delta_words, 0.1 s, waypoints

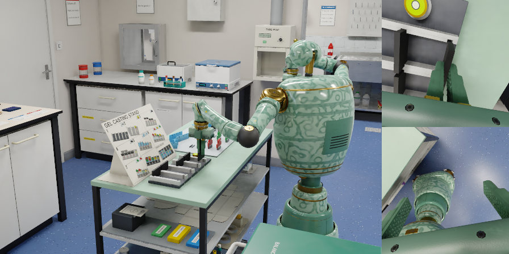R 598 505 2465, 0 100 0, 86 0 50, 110. L 48 663 1877, 0 100 0, 91 0 -41, 7. Base. Camera 741, 0 28 96, 100 0 0

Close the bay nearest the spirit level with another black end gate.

R right 0 L right 1 down 8 close 7 B500501500
